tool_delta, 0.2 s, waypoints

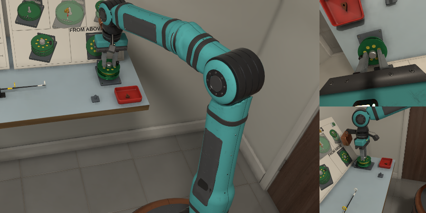R -33 968 1166, 0 100 0, -95 0 -32, 27. Camera 1030, 12 70 70, 99 -16 0

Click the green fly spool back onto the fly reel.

R500499488500500500509
